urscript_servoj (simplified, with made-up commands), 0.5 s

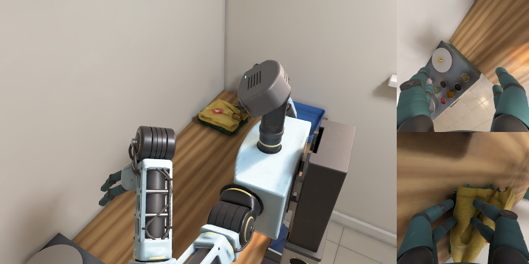R joints 63 77 -89 27 139 -100 -144, 336 -614 41, 13 61 -78, -2 79 61, 32, tips 18 -23 130, 19 25 130, -19 21 130, -19 -21 130. L joints 171 81 -108 127 120 -115 85, 299 310 401, 42 3 -91, -75 -56 -37, 112, tips 19 66 131, 19 -66 131, -19 -66 131, -19 67 131. Torso joints 623. Base. Camera -82 653 987, 37 -68 -63, -89 -45 -4
right: servoj([1.1070, 1.3412, -1.5597, 0.4668, 2.4220, -1.7408, -2.5046])
right: rq_move(182)
right: set_thumb([0.018, -0.023, 0.130])
right: set_index([0.019, 0.025, 0.130])
right: set_middle([-0.019, 0.021, 0.130])
right: set_ring([-0.019, -0.021, 0.130])
left: servoj([2.9762, 1.4159, -1.8784, 2.2220, 2.0863, -2.0082, 1.4820])
left: rq_move(0)
left: set_thumb([0.019, 0.066, 0.131])
left: set_index([0.019, -0.066, 0.131])
left: set_middle([-0.019, -0.066, 0.131])
left: set_ring([-0.019, 0.067, 0.131])
set_torso([0.623])
set_base([0.000, 0.000, 0.0000])

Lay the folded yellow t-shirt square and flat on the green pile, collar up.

right: servoj([1.1740, 1.5800, -1.5216, 0.9560, 2.2102, -1.4957, -2.2677])
right: rq_move(255)
right: set_thumb([0.018, 0.000, 0.123])
right: set_index([0.019, -0.007, 0.118])
right: set_middle([-0.019, -0.010, 0.117])
right: set_ring([-0.019, 0.009, 0.117])
left: servoj([2.9754, 1.4137, -1.8789, 2.2208, 2.0861, -2.0071, 1.4820])
set_base([0.000, 0.000, -0.0002])
